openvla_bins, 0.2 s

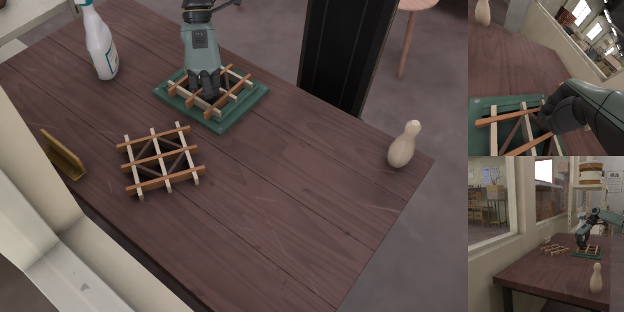R -59 -165 1016, -1 58 82, 9 81 -58, 0, tips 19 52 148, 30 60 150, 11 63 150, -14 49 74. Base. Camera 777, -2 -59 -80

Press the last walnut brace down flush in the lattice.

129 131 133 128 128 128 0 128 128 128 128 128 128 128 128 128 128 129 126 128 128 128
